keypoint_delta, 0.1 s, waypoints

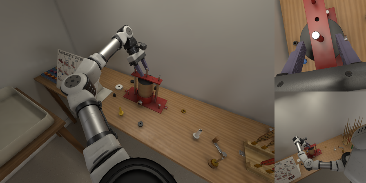R 42 382 551, 48 84 -27, -49 0 -87, 56. Base. Camera 617, 0 70 71, 100 0 0

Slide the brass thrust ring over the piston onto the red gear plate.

R550481473494499489506499510 B500500500
